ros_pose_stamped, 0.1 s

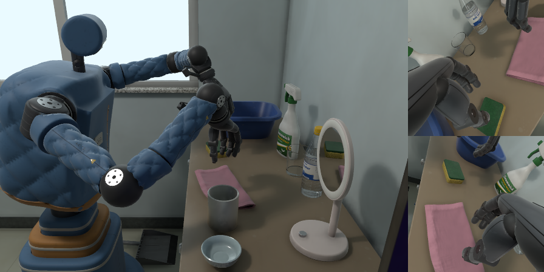R 579 -194 125, -4 -4 -100, 52 85 -5, 47, tips 17 15 123, 26 78 125, 6 79 125, -15 79 121. L 568 37 165, -14 6 -99, -91 38 15, 47, tips 17 -15 124, 26 -78 124, 6 -79 124, -15 -78 121. Camera 530 -1066 536, 0 93 -38, 100 0 0
right_pose: {position: {x: 0.5788, y: -0.1942, z: 0.1245}, orientation: {x: -0.269, y: -0.963, z: 0.025, w: 0.013}}
right_gripper: {position: 0.0470}
right_thumb: {thumb_x: 0.0169, thumb_y: 0.0149, thumb_z: 0.1235}
right_index: {index_x: 0.0264, index_y: 0.0782, index_z: 0.1249}
right_middle: {middle_x: 0.0056, middle_y: 0.0786, middle_z: 0.1246}
right_ring: {ring_x: -0.0154, ring_y: 0.0787, ring_z: 0.1208}
left_pose: {position: {x: 0.5684, y: 0.0365, z: 0.1652}, orientation: {x: 0.554, y: -0.829, z: -0.064, w: 0.043}}
left_gripper: {position: 0.0468}
left_thumb: {thumb_x: 0.0166, thumb_y: -0.0153, thumb_z: 0.1237}
left_index: {index_x: 0.0264, index_y: -0.0784, index_z: 0.1245}
left_middle: {middle_x: 0.0056, middle_y: -0.0789, middle_z: 0.1243}
left_ring: {ring_x: -0.0154, ring_y: -0.0784, ring_z: 0.1208}

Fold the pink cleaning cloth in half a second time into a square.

right_pose: {position: {x: 0.5809, y: -0.1811, z: 0.1268}, orientation: {x: -0.199, y: -0.980, z: 0.009, w: -0.003}}
right_thumb: {thumb_x: 0.0170, thumb_y: 0.0153, thumb_z: 0.1235}
right_index: {index_x: 0.0261, index_y: 0.0784, index_z: 0.1249}
right_middle: {middle_x: 0.0056, middle_y: 0.0787, middle_z: 0.1246}
right_ring: {ring_x: -0.0154, ring_y: 0.0783, ring_z: 0.1208}
left_pose: {position: {x: 0.5689, y: 0.0883, z: 0.1744}, orientation: {x: 0.516, y: -0.854, z: -0.059, w: 0.029}}
left_thumb: {thumb_x: 0.0167, thumb_y: -0.0158, thumb_z: 0.1237}
left_index: {index_x: 0.0262, index_y: -0.0780, index_z: 0.1245}
left_middle: {middle_x: 0.0056, middle_y: -0.0784, middle_z: 0.1243}
left_ring: {ring_x: -0.0152, ring_y: -0.0782, ring_z: 0.1207}
